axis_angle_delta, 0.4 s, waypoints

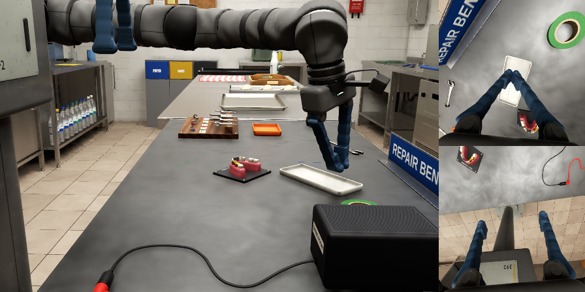R 327 -94 263, 0 0 -100, 5 -100 0, 124. L 707 -7 48, 21 13 -97, -73 -64 -25, 0. Camera 523 -754 273, -5 97 -25, 100 5 1

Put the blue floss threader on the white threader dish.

right position: 0.0 0.0 0.0
left position: 0.0 -0.1 -0.2; rotation: 0.05 -0.98 0.18 0.6
